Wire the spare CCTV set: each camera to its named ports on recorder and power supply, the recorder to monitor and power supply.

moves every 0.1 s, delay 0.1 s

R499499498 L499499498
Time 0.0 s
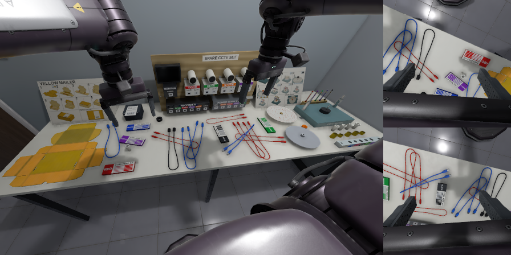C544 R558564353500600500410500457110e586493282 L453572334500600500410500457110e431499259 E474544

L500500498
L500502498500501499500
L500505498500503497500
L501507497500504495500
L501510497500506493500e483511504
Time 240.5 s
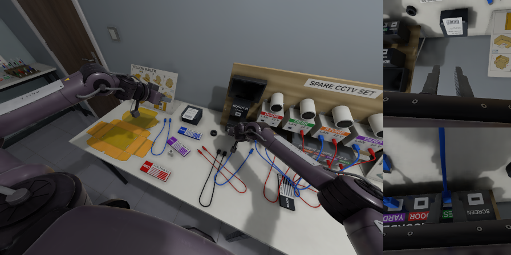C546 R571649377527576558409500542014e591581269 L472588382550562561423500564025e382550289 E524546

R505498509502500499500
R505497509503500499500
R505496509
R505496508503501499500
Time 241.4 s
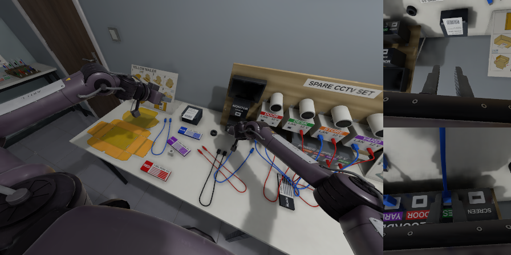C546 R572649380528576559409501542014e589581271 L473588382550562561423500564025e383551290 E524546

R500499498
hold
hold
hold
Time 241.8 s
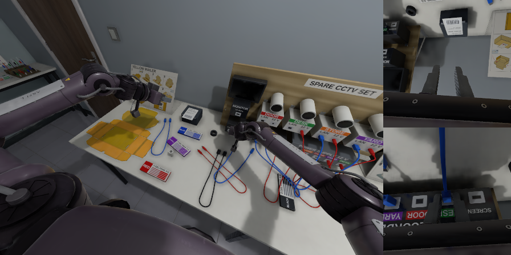C546 R572649378528576559409501542028e589581269 L472588382550562561423500564025e382550288 E524546

R500498498500500500500
R501498498
R500492495
R500484490e508494498
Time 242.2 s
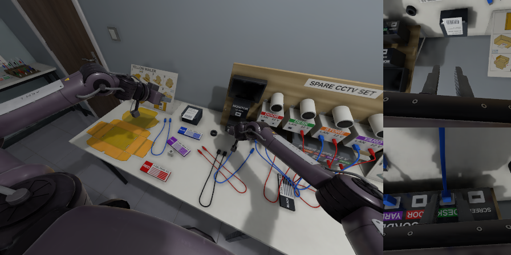C546 R572649378528576559409501542028e590581269 L472588382550562561423500564025e382550288 E524546

R503478481500501500500
R508476472500502500500
R520480467500503500500
R533486465500503500496
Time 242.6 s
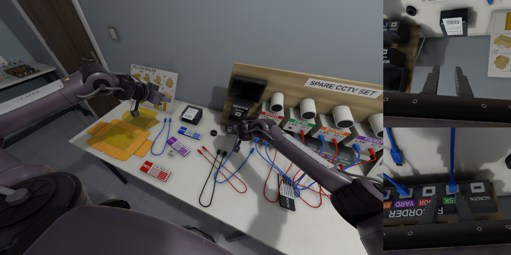C546 R573640371529575559410501543028e597579264 L472588381550562561423500564025e382550288 E524546

R541492466501503500500e531495470
R544495469501503500500
R543496472501503500500
R539498475501503500500
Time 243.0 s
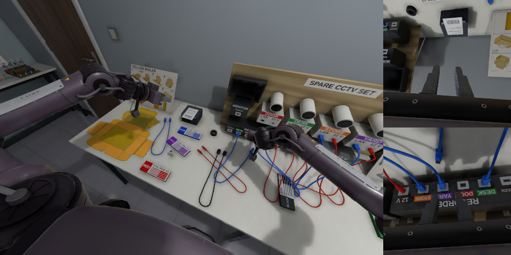C546 R591635355532575559412500547024e613577247 L472587382550562561423500564025e382550289 E524546

R530499482501502499500
R519499488
R509499494500501500500
R503499498
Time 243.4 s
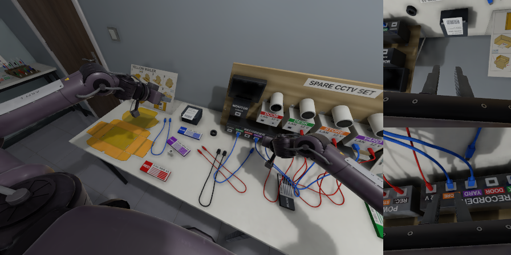C546 R603635348534574558413500550024e617576240 L472587382550562561423500564025e382550289 E524546

hold
hold
hold
B500506500
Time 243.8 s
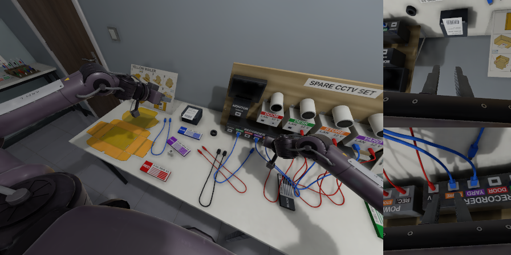C546 R603635348534574558414500550024e617576239 L472588382550562561423500564025e382550289 E524546

B500516500
B500527500
B500537500
B500545501
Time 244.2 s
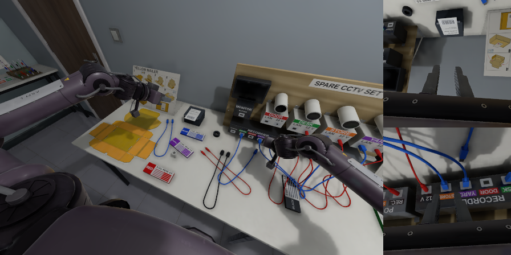C546 R602635349534574558413500550024e616576240 L472587382550562561423500563025e381550289 E524546

B500551501
B501555500
B501556500
B500554500
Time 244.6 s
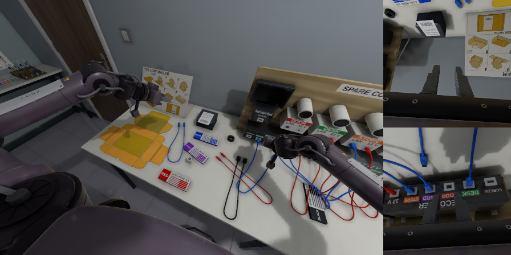C546 R603635348534574558413500550024e618576240 L472587382550562561423500564025e382550289 E524546

B500551501
B501546500
B501538500
B500528500
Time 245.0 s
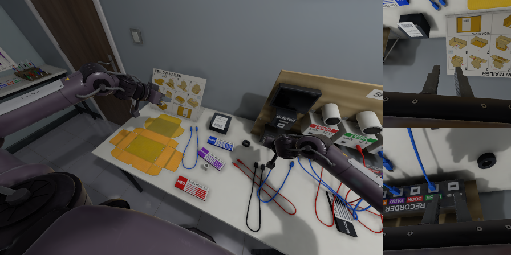C546 R603635348534574558414500550024e621576238 L473588382550562561423500564025e385550287 E524546

B500518501
B500508500
hold
hold
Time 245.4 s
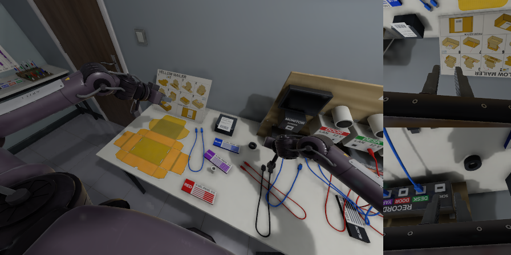C546 R604635348534574558414500550024e619576239 L473587381550562561423500564025e383550289 E524546

hold
hold
hold
hold
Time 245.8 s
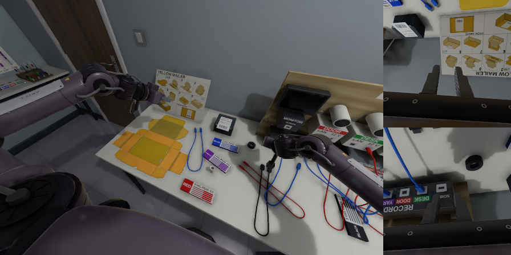C546 R603635348534574558413500550024e617576240 L472587382550562561423500564025e382550289 E524546

hold
hold
R507501495500501500500
R515502491500502500500
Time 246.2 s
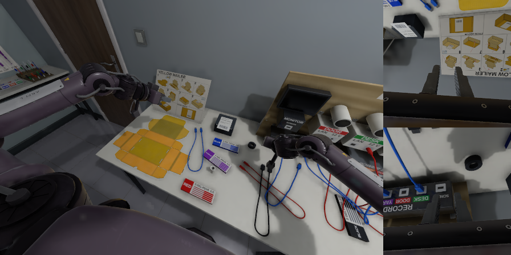C546 R604635348534574558414500551024e618576239 L472588382550562561423500564025e382550289 E524546

R525504486500503501500
R533506482500504501500
R538509479500505500500
R541510478500506500500e508494480
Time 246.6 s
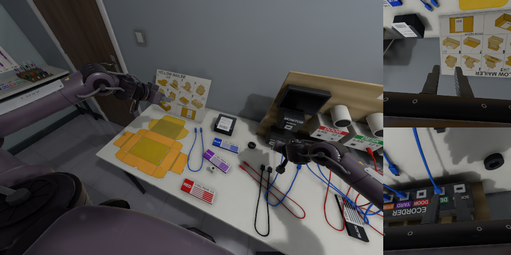C546 R617638341537574556417500556024e621576230 L472587382550562561423500564025e382550289 E524546

R543511478500506500500
R541514479500506500500
R534520481500506500500
R525523486500505500500
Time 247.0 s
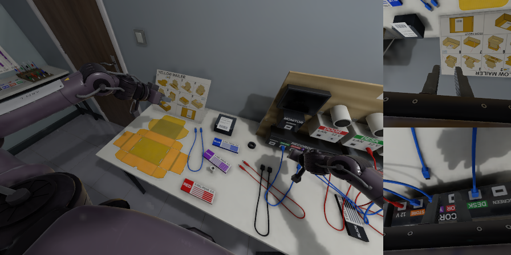C546 R635645332542574552423500563024e623574222 L472587382550562561423500564025e382550289 E524546

R513521491499503501500
R504515495499502501500
R499508498
hold
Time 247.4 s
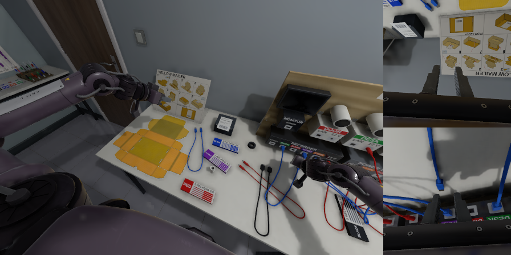C546 R638653329543576549425500566024e623576222 L472587382550562561423500564025e382550289 E524546

hold
R500498499
hold
hold
hold
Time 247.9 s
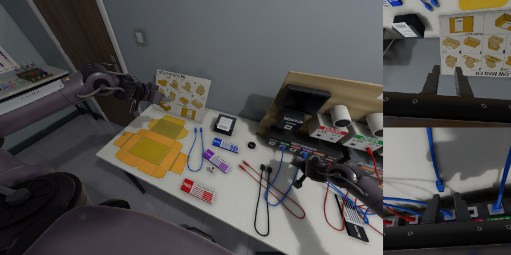C546 R638653330543575549425500566024e623576222 L472587382550562561423500564025e382550289 E524546

R499499500
hold
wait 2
R504504498
R508509498500501500500
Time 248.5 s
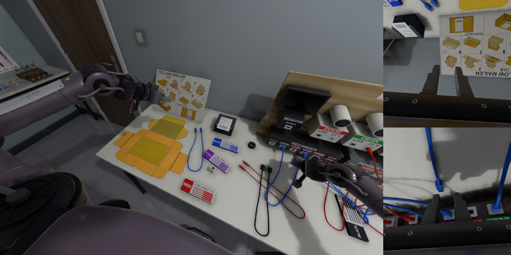C546 R638653330543575549425500566024e623576222 L472587382550562561423500564025e382550289 E524546

R510512499500502501500
R511512499e498502508
R509511501500501500500
R507509504
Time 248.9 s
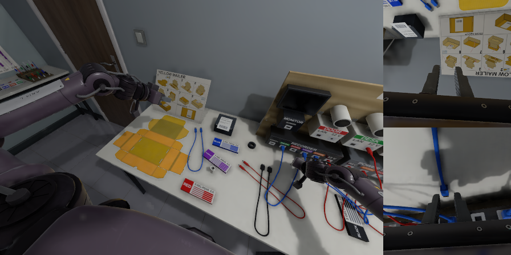C546 R642658330544576548426500567024e622577223 L472587382550562561423500564025e382550289 E524546

R505509504
R505507503
R503503501
R500500500
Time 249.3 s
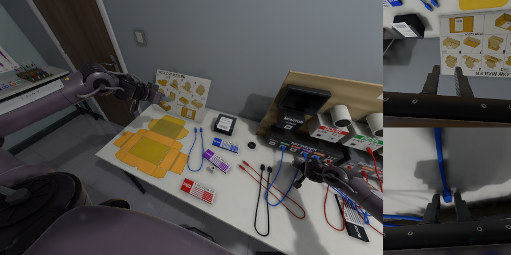C546 R645662332544576548427500568024e621579226 L472587382550562561423500564025e382550289 E524546

R500499500500500500500
R500499499500500500476
hold
R500499499
hold
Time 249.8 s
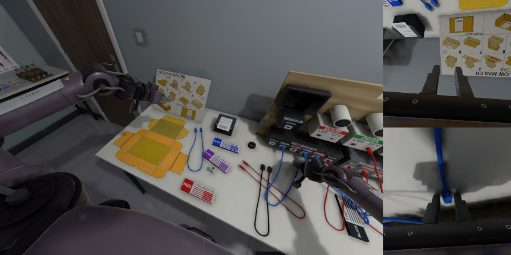C546 R645662332544576548427500568024e621579226 L472587382550562561423500564025e382550289 E524546

hold
hold
R497497496
R492494490
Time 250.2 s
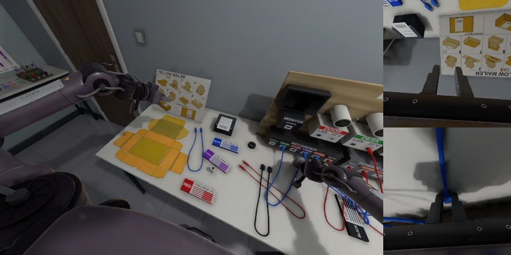C546 R645662332544576548427500568014e621579226 L472587382550562561423500564025e382550289 E524546

R489485483500499500500
R489474476499497501500
R494465474499495501500
R504457477499494500500
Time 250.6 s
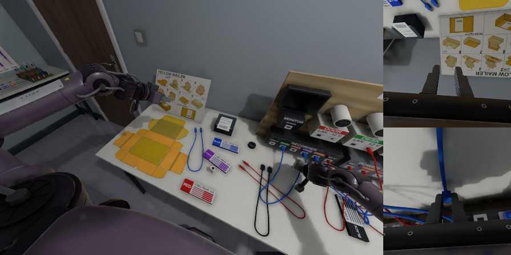C546 R641653324542577549424500565014e624573215 L472587382550562561423500564025e382550289 E524546

R512454480500493500500e507474473
R519454482500492500500
R524456486500492500500
R528458490500492500500
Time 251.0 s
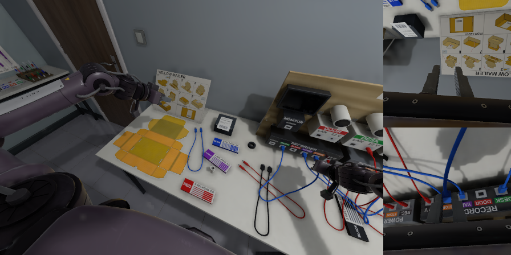C546 R647634316537576553418500557014e626563203 L472587382550562561423500564025e382550289 E524546

R532460495500493500500
R536463501500493500500
R536471511500494500500
R532482521500495500500
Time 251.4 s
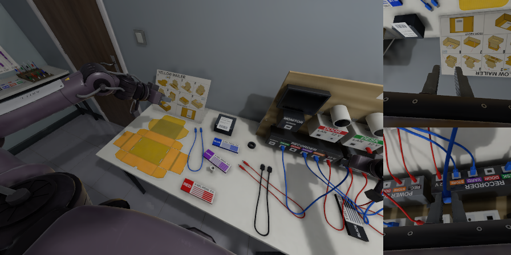C546 R662617315530577557412500547014e627559203 L472587382550562561423500564025e382551289 E524546

R524491524500496500500
R516496520
R508498511
R502499503
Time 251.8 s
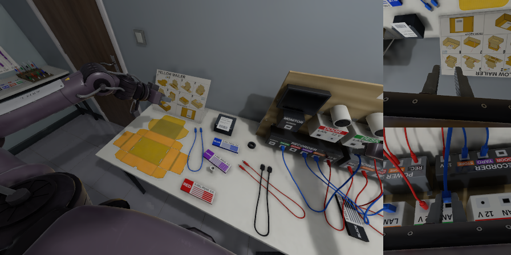C546 R671614324527577558410500543014e627561213 L472588382550562561423500564025e382550289 E524546

hold
hold
R499499499500499500500
hold
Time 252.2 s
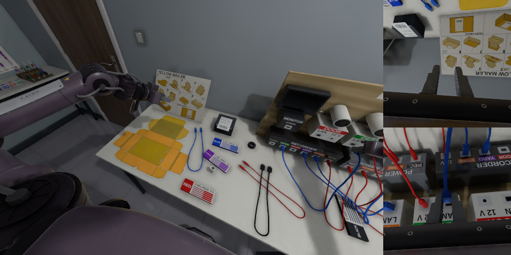C546 R672614325527577558410500543014e627561214 L472587382550562561423500564025e382550289 E524546

hold
R500500500
R500500501
R500500502
